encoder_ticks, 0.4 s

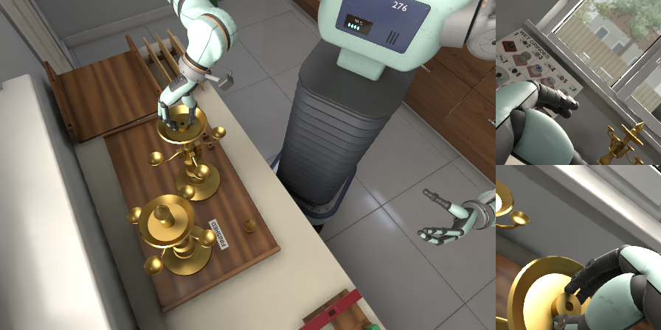R joints 76 68 -61 111 90 -109 136, 541 -255 309, 11 13 -98, 77 -64 0, 21, tips 13 21 104, 20 55 105, 5 54 105. L joints 4 80 -37 107 31 48 96, 415 291 249, 17 -98 9, -98 -18 -9, 81, tips 13 10 103, 18 -89 104, 3 -89 105. Torso joints 284. Camera 807 71 829, -43 -24 -87, -53 85 2
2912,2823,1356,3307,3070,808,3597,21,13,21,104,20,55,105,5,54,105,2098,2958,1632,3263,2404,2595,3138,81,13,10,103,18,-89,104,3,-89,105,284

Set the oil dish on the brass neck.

2906,2825,1357,3306,3065,813,3593,6,14,36,101,19,47,103,5,48,103,2098,2958,1632,3262,2404,2595,3138,81,13,10,103,18,-89,104,3,-89,105,284
